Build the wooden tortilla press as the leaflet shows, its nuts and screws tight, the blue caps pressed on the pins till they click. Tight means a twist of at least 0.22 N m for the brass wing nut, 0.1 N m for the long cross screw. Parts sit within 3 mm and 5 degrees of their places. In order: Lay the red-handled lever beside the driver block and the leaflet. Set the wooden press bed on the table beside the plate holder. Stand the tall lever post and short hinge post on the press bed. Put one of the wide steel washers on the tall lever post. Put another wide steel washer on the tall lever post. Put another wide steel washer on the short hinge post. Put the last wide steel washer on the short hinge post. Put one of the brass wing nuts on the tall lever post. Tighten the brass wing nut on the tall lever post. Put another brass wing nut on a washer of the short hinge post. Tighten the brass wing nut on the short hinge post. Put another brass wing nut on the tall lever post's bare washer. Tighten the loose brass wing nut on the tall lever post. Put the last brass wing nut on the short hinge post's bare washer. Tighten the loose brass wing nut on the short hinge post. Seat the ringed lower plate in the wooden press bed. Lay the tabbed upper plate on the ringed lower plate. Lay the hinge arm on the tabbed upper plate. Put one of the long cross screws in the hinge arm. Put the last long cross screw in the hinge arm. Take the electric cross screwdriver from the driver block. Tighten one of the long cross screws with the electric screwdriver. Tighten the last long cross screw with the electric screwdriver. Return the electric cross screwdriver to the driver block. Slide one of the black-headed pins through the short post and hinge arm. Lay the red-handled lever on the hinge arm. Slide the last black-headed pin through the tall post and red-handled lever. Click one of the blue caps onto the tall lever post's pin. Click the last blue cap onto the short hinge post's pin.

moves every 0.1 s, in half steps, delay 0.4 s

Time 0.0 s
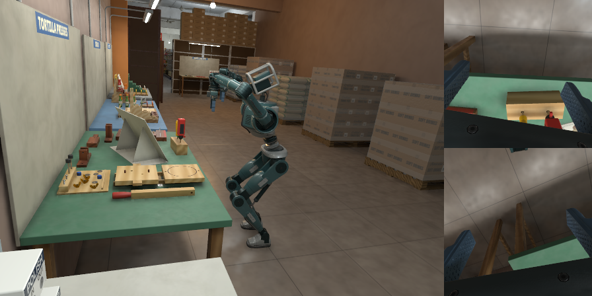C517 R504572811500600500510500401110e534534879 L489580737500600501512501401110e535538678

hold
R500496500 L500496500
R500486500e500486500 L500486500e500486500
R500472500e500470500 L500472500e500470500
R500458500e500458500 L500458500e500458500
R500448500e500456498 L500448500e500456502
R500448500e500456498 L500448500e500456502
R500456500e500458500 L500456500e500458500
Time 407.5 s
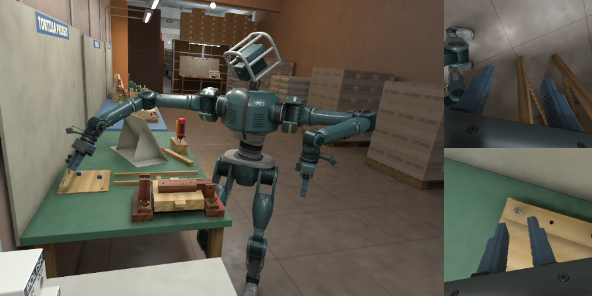C517 R346624536463583458426500567024e407554619 L590616504500600500466500406056e652547542

R497510496
R493518492
R488530485
R483536480
R483538480
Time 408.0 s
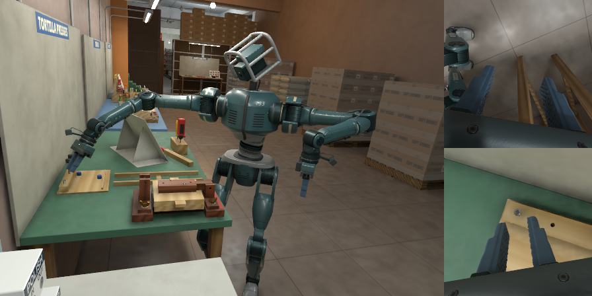C517 R345625535462582458425500567024e407555617 L590616504500600500466500406056e652547542

R486532484
R490522488498502499500
R493514492
R497508496500500500500
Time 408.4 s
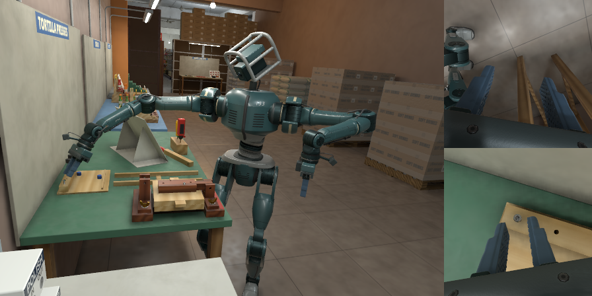C517 R343631532462583458425500567024e408559610 L590616504500600500466500406056e652547542

hold
hold
R500500500500500500485
hold
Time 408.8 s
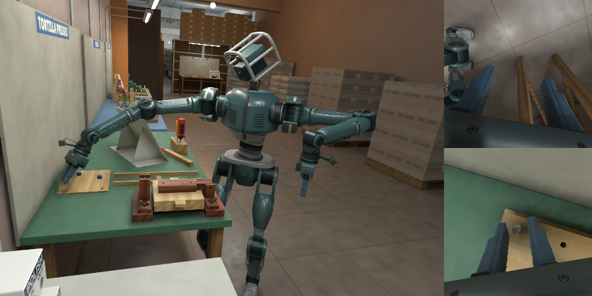C517 R341636530463582457426501567024e411564603 L590616504500600500466500406056e652547542

R500500500
hold
R500498500500500500497
R500490500
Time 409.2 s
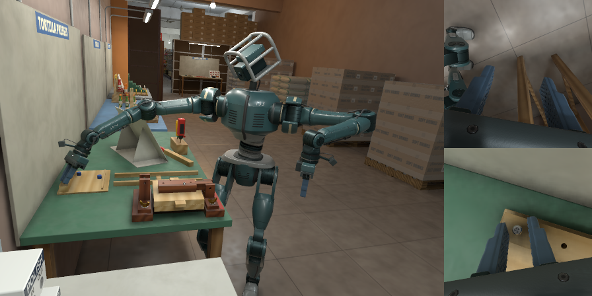C517 R341637530463583458426501567019e411564603 L590616504500600500466500406056e652547542

R500480500
R500464500
R499454502
R500452500
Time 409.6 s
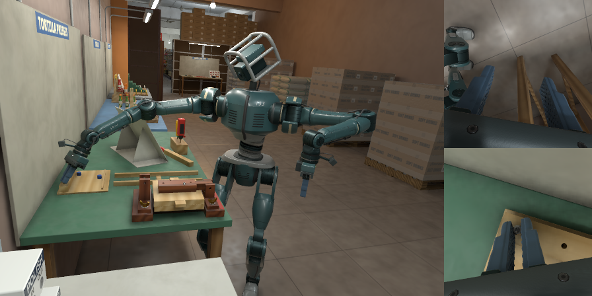C517 R341636530463583458426501567010e411564603 L590616504500600500466500406056e652547542

R500460500
R500476500
hold
hold
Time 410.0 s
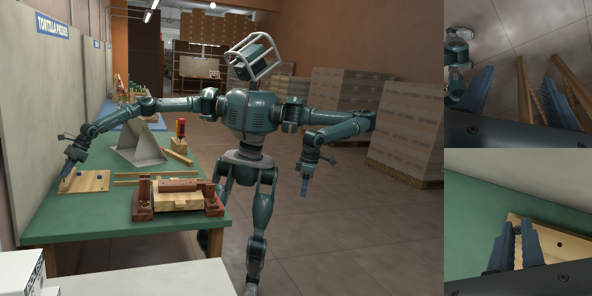C517 R340628530463583458426501567010e410560606 L590616504500600500466500406056e652547542

R517498497500496500500
R536492496502490501500
R562484493503484499500
R588482491504480497500e493470546 Le500500500
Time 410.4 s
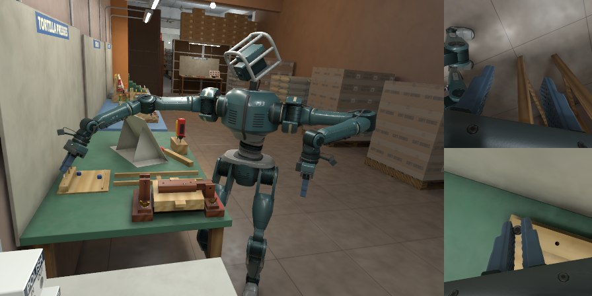C517 R341624530463583458426501567010e409557607 L590616504500600500466500406056e652547542

R604480490504476497500
R611478489504472497500
R611478489503472499500
R611476489503472499500
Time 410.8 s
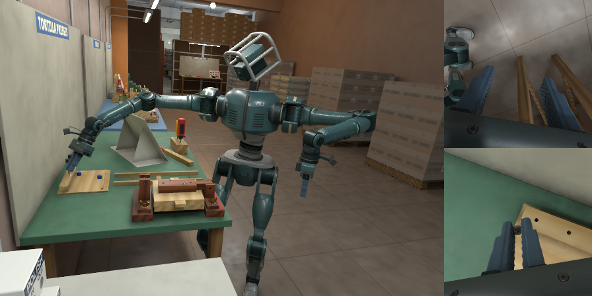C517 R350622528467583456420500560010e408555612 L589616504500600500466500406056e652547542

R612476487504472497500
R612476487501472498500
R611478489501472498500e501490507
R611476489501472498500
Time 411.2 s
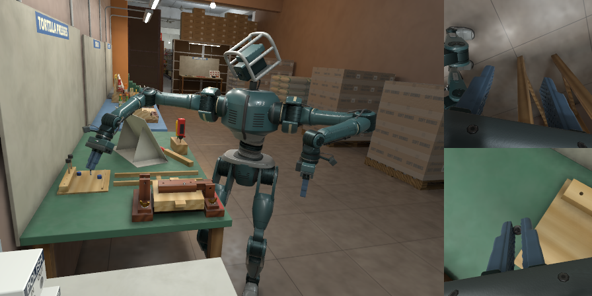C517 R374617526476584452410499544010e407551622 L590616504500600500466500406056e652547542

R612476487501472498500
R614478488498472499500
R611478489498472499500
R613476490498472499500e502488479
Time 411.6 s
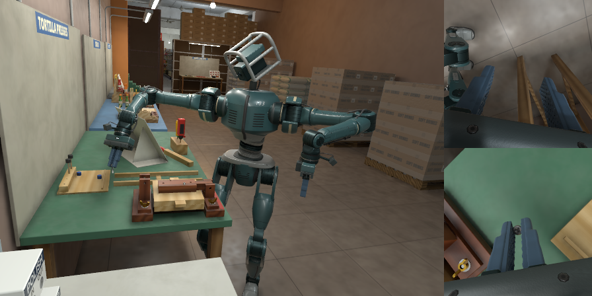C517 R397612524487585449403500525010e407550626 L590616504500600500466500406056e652547542

R611476489498472499500e503480477
R609476488496472500500
R608480490496474500500
R606484491496474500500
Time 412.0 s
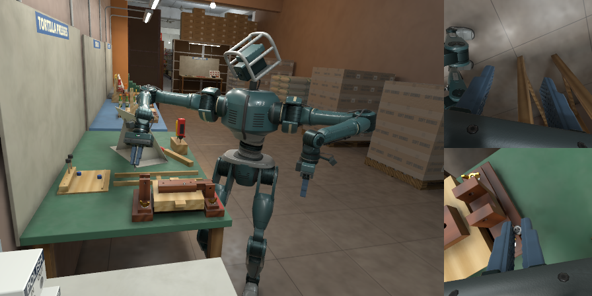C517 R422607521498585447400501504010e407548624 L590616504500600500466500406056e652547542

R585502492496480498500
R562520493498484499500
R533532497
R513532500498496499500e501504489
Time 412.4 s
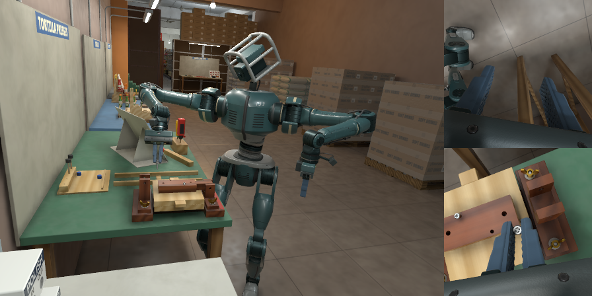C517 R445602519509583445401500485010e408545618 L590616504500600500466500406056e652547543

R504520500
hold
hold
hold
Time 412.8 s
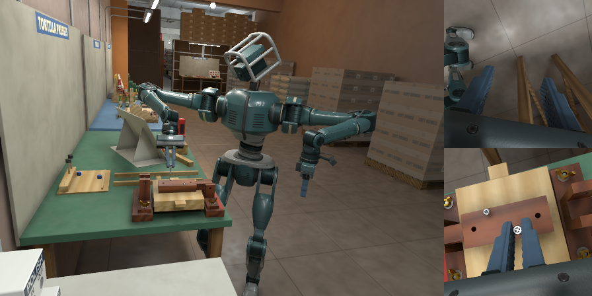C517 R456607518514583445403500475010e409544611 L590616504500600500466500406056e652547543

R497506501
R497514501
R497518501
R497516501502502501500
R497510501
